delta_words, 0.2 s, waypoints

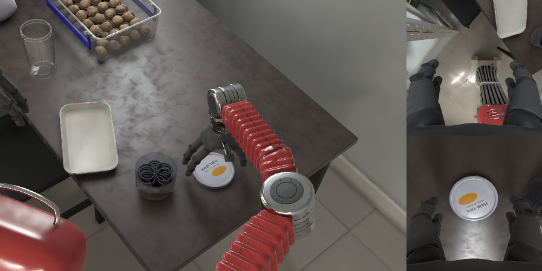R 148 1158 846, 0 100 0, -96 0 -27, 126, tips 18 -74 146, 18 74 147, -18 73 146, -18 -74 146. L -360 905 760, 0 100 0, 100 0 -9, 126, tips 18 74 147, 18 -74 147, -18 -74 147, -18 74 147. Camera 1950, 8 78 62, 99 -10 0

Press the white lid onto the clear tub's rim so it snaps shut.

R right 1 down 6 close 4t500506500i500495500m500495500r500506500 L right 0 tipaway 0
